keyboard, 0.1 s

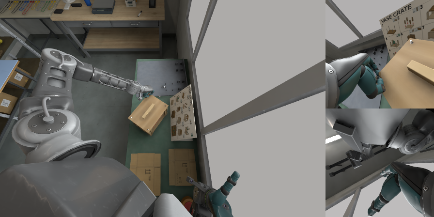R 182 305 -103, 33 -72 62, -31 -70 -64, 96, tips 15 -12 123, 21 106 124, 4 106 125, -13 107 122. L -112 810 431, -3 100 -2, -80 -3 -60, 3, tips 18 -33 107, 18 -57 109, 7 -45 64, -10 -42 57. Base. Head 45 69. Camera 1012, 0 93 36, 100 0 0

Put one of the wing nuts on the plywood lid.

L> d1 s1 e6 x3
